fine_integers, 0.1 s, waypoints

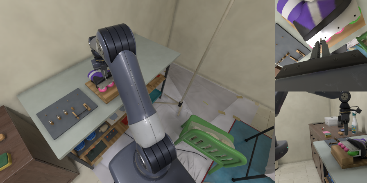R 607 -17 153, 0 0 -100, -16 -99 0, 8. Base. Camera -5 143 720, 52 -36 -78, -55 -83 1
60724,-1669,15277,31311,-2471,56,829,0,0,0

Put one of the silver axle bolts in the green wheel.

61596,-9431,15277,31117,-3700,22,0,12,-15,-3
